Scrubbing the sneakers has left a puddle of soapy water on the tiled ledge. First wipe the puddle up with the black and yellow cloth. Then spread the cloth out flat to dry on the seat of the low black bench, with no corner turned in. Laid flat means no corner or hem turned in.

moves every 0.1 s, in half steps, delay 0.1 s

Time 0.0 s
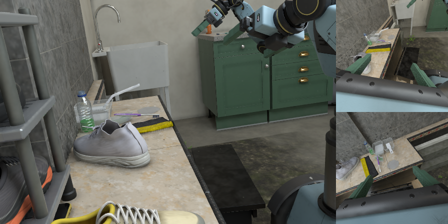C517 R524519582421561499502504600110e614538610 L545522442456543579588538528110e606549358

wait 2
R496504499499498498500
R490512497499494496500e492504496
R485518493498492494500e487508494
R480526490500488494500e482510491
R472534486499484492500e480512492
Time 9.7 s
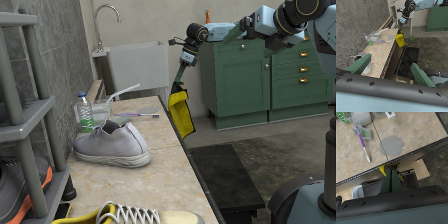C517 R503566573453588502504500600003e593520609 L545522442456543579588538528110e606549358

R500500500
hold
hold
hold
hold
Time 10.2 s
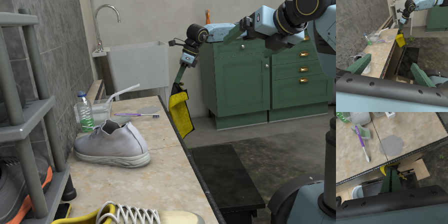C517 R503567573453588502504500600003e593520609 L545522442456543579588538528110e606549358

hold
hold
hold
hold
hold
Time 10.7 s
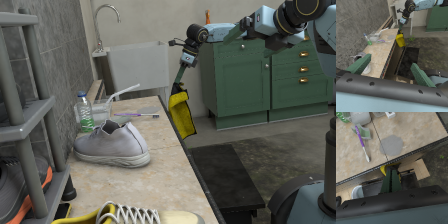C517 R503567573453588502504500600003e593520609 L545522442456543579588538528110e606549358

hold
hold
hold
hold
hold
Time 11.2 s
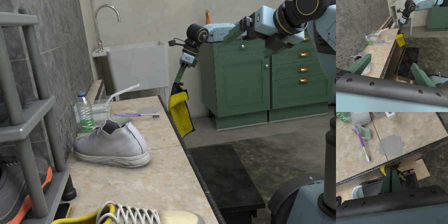C517 R503567573453588502504500600003e593520609 L545522442456543579588538528110e606549358

hold
hold
hold
hold
hold
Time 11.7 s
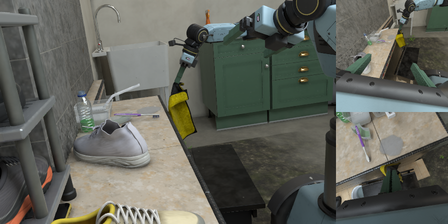C517 R503567573453588502504500600003e593520609 L545522442456543579588538528110e606549358

hold
hold
hold
hold
hold
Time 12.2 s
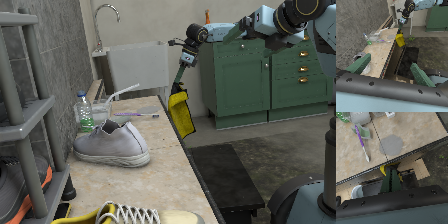C517 R503567573453588502504500600003e593520609 L545522442456543579588538528110e606549358

hold
hold
R488514496499500504500
R474532492499500509500
R459558485501500516500
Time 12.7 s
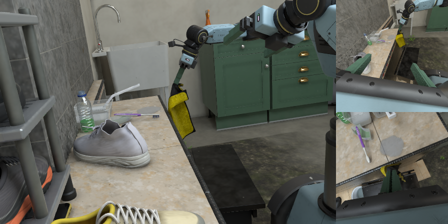C517 R501569573451587502504500600003e593521609 L545522442456543579588538528110e606549358

R444572479502500523500
R437576477500500523500
R433570479500502523500
R436562480501502521500
R436552482501500516500
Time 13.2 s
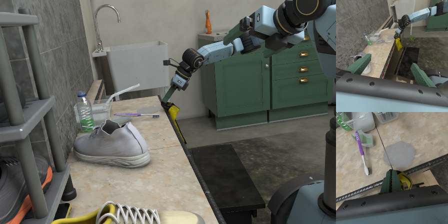C517 R486587567436577502504501600003e587533602 L545522442456543579588538528110e606549358

R440532485501500515500
R444518486500500513500
R450516486501500508500
R450516486500502506500
R451516487500502506500
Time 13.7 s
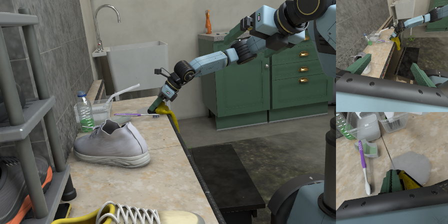C517 R471591563427568502504500600003e579543592 L545522442456543579588538528110e606549358

R450516490500500506500
R451516500501500504500
R453518510501502502500
R456518520
R458518525500504500500
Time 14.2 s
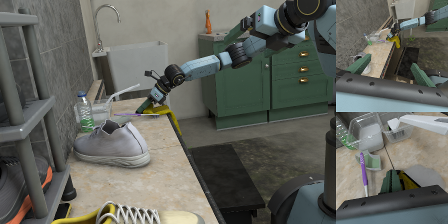C517 R458591563423564503504501600003e571545583 L545522442456543579588538528110e606549358

R464518536501506497500
R473518543501508497500
R482518553501510497500
R490518556501510497500
R497518558501510496500
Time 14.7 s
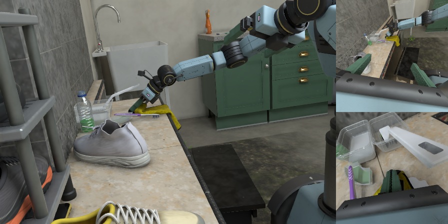C517 R450591572422563507509501600003e565543577 L545522442456543579588538528110e606549358

R504520560501510496500
R510520560502510495500
R517518560502508495500
R522520558502506495500
R529520553502506493500
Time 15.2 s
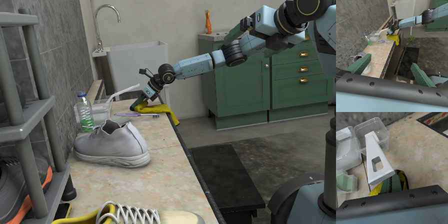C517 R451591585423563511516501599003e566541579 L545522442456543579588538528110e606549358

R536518549
R543518544e532492542
R549518536499502490500
R552518526500502487500
R551518518500500487500
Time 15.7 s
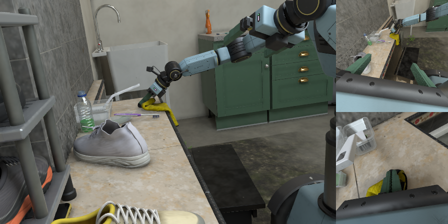C517 R460591594425565513517501598003e573540588 L545522442456543579588538528110e606549358

R547516513500500487500
R530516508
R515516505
hold
hold
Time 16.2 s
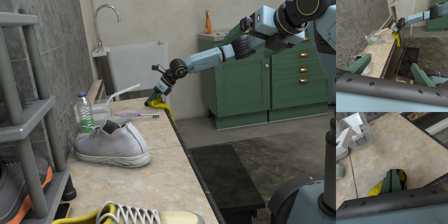C517 R467591596428568512517501599003e579538595 L545522442456543579588538528110e606549358

hold
hold
hold
hold
hold
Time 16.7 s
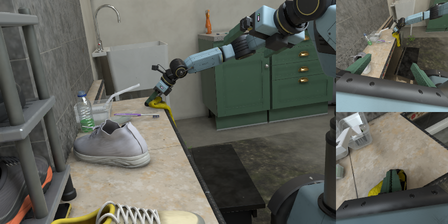C517 R467591596428568512517501599003e579538595 L545522442456543579588538528110e606549358

hold
hold
hold
hold
hold
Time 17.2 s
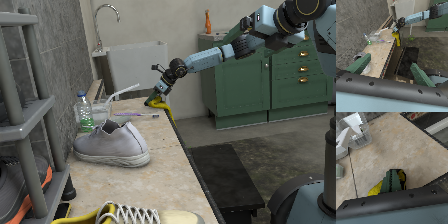C517 R467591596428568512517501599003e579538595 L545522442456543579588538528110e606549358

R504516501
R493516492501502497500
R477516483500502500500
R462516471499500503500
R456518465499500504500
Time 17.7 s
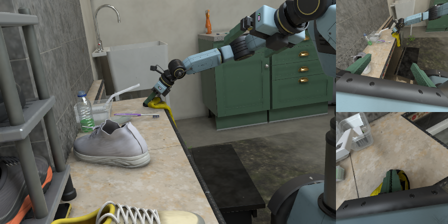C517 R464591594427567513518500598003e577539593 L545522442456543579588538528110e606549358

R456518460501498504500
R458518458501498502500
R462518452500496500500
R471518447499494498500
R478518442499492498500
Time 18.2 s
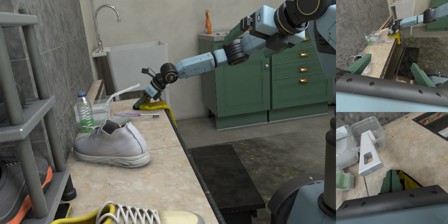C517 R453591585424563513516499599003e568541582 L545522442456543579588538528110e606549358

R483518438499490498500
R492518439499490496500
R502518438499490496500
R512518438499490496500
R523518443497492497500
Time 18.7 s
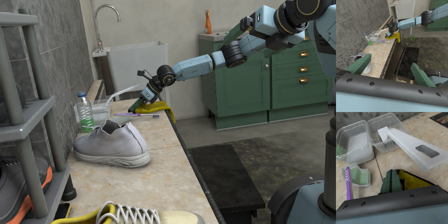C517 R450591571422563507508499600003e565542577 L545522442456543579588538528110e606549358

R536518458499494496500
R545518476
R533518510498500494500
R516518539498506494500
R504518560500510494500
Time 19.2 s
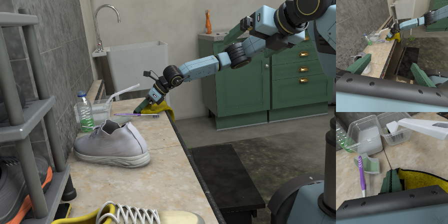C517 R457591565422562504505501600003e570545582 L545522442456543579588538528110e606549358

R500518568501510496500
R500518568502510495500
R502518565502510495500
R505518564502510495500
R514518563500510494500
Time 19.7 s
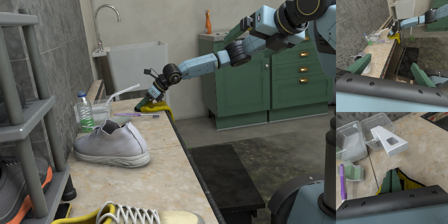C517 R456591579423563509513501599003e571543584 L545522442456543579588538528110e606549358

R530518555501508491500
R543518538500504489500
R540518505500500489500
R529518473501496491500e513496514
R519516451500494494500
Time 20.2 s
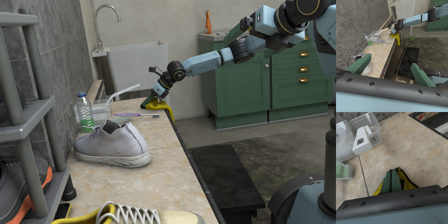C517 R463591587425566512516500599003e576541590 L545522442456543579588538528110e606549358

R515516440498492494500
R512516438499490496500
R512516437499490496500
R510516437499492496500
R512516438499492496500
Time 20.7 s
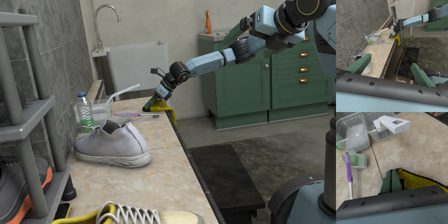C517 R466591573425566507509500600003e577542591 L545522442456543579588538528110e606549358

R524516453498492494500
R535516473499494490500
R544516498498498488500
R547514520500500487500
R533514541500504489500
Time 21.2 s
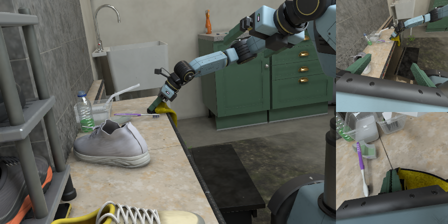C517 R473591566427569503505501600003e579542592 L545522442456543579588538528110e606549358

R517514555499508492500
R507514561500510494500
R505512564502510493500
R513502561501508491500
R527486554500504489500
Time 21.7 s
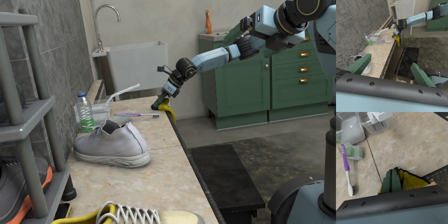C517 R476591579431572507511501599003e583539597 L545522442456543579588538528110e606549358

R549458525500496487500
R566428494500488483500
R573414479500486481500
R575416478500484481500
R575420478500484481500
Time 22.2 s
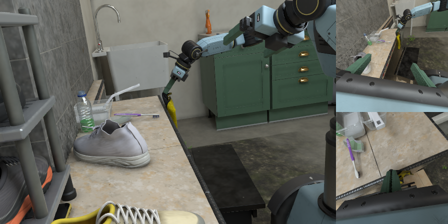C517 R491576581441580503505499600003e591527606 L544522442456543579588538528110e606549358

R569422478498484482500
R554438483499488485500
R538458489499490490500
R521480493
R506492498
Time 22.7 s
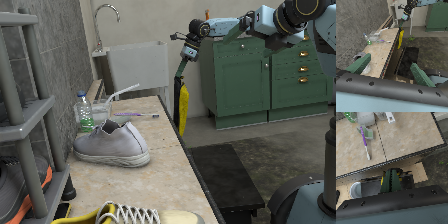C517 R505561577451587497494500600003e599515612 L545522442456543579588538528110e606549358

R500498500
hold
hold
hold
hold
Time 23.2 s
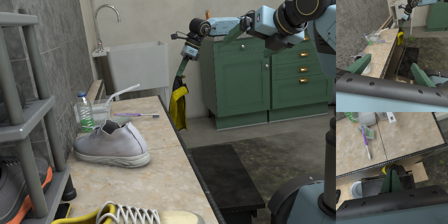C517 R505560577451587496493500600003e599515612 L545522442456543579588538528110e606549358

hold
hold
hold
hold
hold
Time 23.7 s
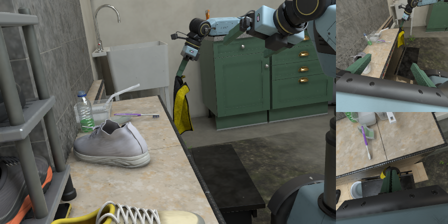C517 R505560577451587497493500600003e599515612 L545522442456543579588538528110e606549358

hold
hold
hold
hold
hold
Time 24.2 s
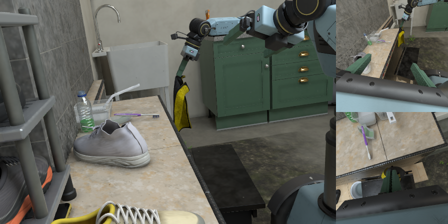C517 R505560577451587497493500600003e599515612 L545522442456543579588538528110e606549358

hold
hold
hold
hold
hold
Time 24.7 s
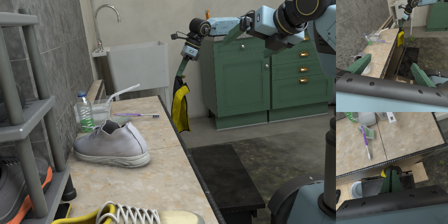C517 R505560577451587497493500600003e599515612 L545522442456543579588538528110e606549358

hold
hold
hold
hold
hold
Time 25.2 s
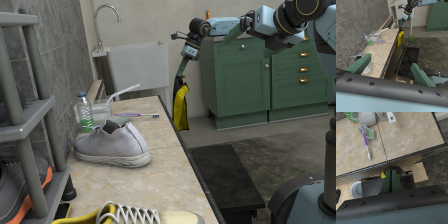C517 R505560577451587497493500600003e599515612 L545522442456543579588538528110e606549358

hold
hold
hold
hold
hold
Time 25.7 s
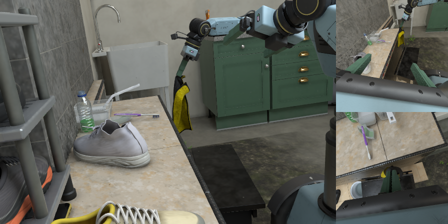C517 R505560577451587497493500600003e599515612 L545522442456543579588538528110e606549358

hold
hold
hold
hold
hold
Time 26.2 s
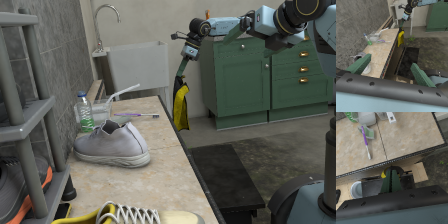C517 R505560577451587497493500600003e599515612 L545522442456543579588538528110e606549358

hold
hold
hold
hold
hold
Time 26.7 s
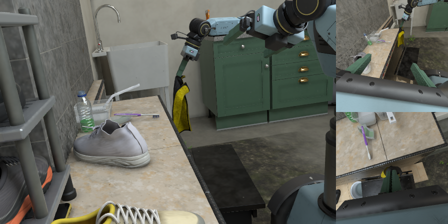C517 R505560577451587497493500600003e599515612 L545522442456543579588538528110e606549358

hold
hold
hold
hold
hold
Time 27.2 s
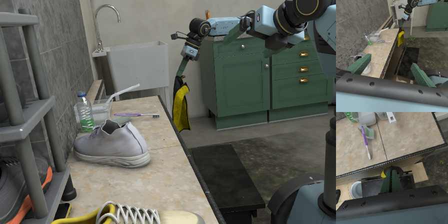C517 R505560577451587497493500600003e599515612 L545522442456543579588538528110e606549358

hold
hold
hold
hold
hold
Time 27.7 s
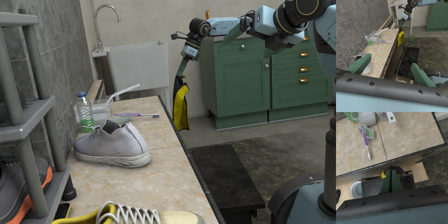C517 R505560577451587497493500600003e599515612 L545522442456543579588538528110e606549358

R503494490 L498512511501502497496
R506488481501498497500 L494528525504502494489
R508482470 L489546542506504494500
R511476460 L489558553507504491491
R516472450500498500500 L486564558509504490500
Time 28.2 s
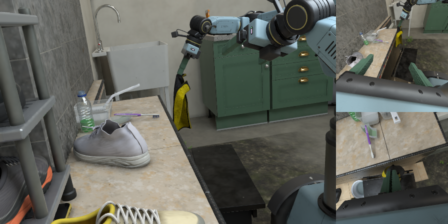C517 R507557572452588497493500600003e598515611 L543530449460542581590534527092e605553361

R519466440e478502491 L486568562511506488492
R524458428499498498500 L484570565511506488500
R525454419499496498500 L484570563511506488491
R527450414499496498500 L484570563511506488500
R528448410501496497500 L484570563511506490492
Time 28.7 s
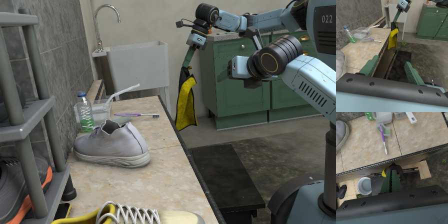C517 R512547554452588495491500600003e591517608 L539548466469538587595521525073e605564374

R528448410501496497500 L484570565511504490500
R525452415499496498500 L484570565511504488492
R524456424499496498500e437494452 L484570565509506488500
R521462433e448476461 L484568563509506488492
R517468445499498498500e462464471 L484566558509504488500
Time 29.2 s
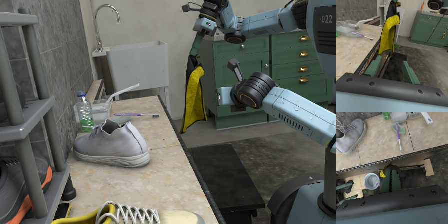C517 R519534532454589494488500599003e573520596 L535567484478532592597509521050e604573388

R514474455499498498500e471466476 L487560555509504490496
R512482466e478474480 L491550546507504491500
R508486474e485480486 L492536532504502494500
L495516517
L499506504
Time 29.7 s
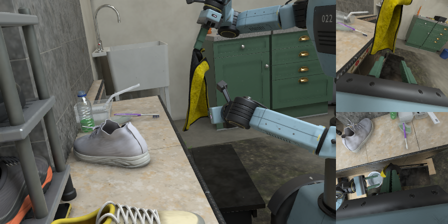C517 R522528522455589494487500599003e565512590 L533581496483528595598500517045e603576401

R500500500500498500500 L499500498500500500500
hold
hold
hold
hold
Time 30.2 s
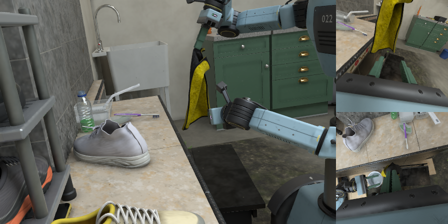C517 R522528522455589494486500599003e565511590 L533581496483528595598500517045e603576401

hold
hold
hold
hold
hold
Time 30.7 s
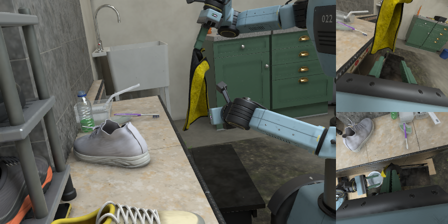C517 R522528522455589494486500599003e565511590 L533581496483528595598500517045e603576401

hold
hold
hold
L498502518502498499500
L497506539504494501500
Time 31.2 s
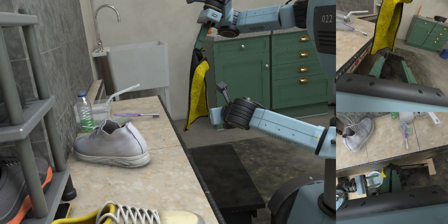C517 R522528522455589494486500599003e565511590 L533581496483528595598500518045e603576401

L495512565507492502500
L492518581509488501500
L490518588509488501500e506510578
L488516587507490502500
L486514575505494502500
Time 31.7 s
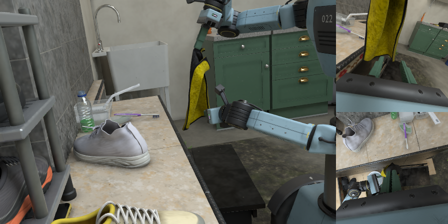C517 R522528522455589494486500599003e565511590 L531584516475521595597500526045e603578415

L485514560
L487510547
L488506538
L493504522
hold
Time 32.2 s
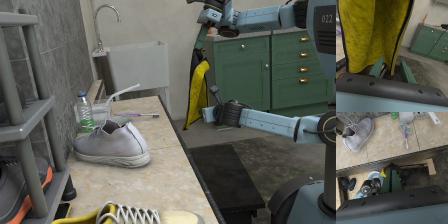C517 R522528522455589494486500599003e565511590 L528587530473519595596500527045e600576429

L500500500
L500500500500498500460
L500500500500500500460
L500500500500500500463
hold
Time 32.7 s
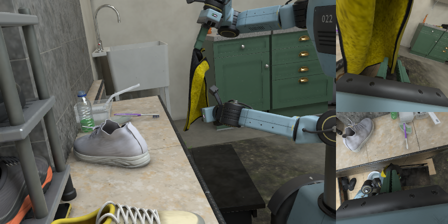C517 R522528522455589494486500599003e565511590 L528587530473519594596500527015e600575430

hold
hold
hold
hold
hold
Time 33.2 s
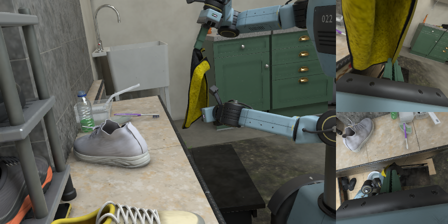C517 R522528522455589494486500599003e565511590 L528587530473519594596500528003e600575430

hold
hold
hold
hold
hold
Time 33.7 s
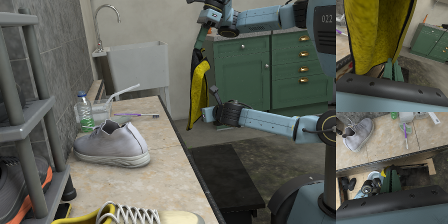C517 R522528522455589494486500599003e565511590 L528587530473519594596500528003e600575430

hold
hold
hold
hold
hold
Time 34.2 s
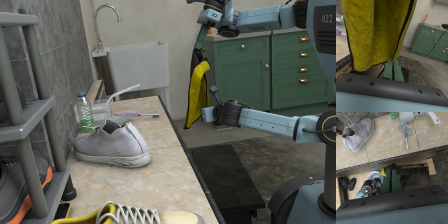C517 R522528522455589494486500599003e565511590 L528587530473519594596500528003e600575430

hold
hold
hold
hold
hold
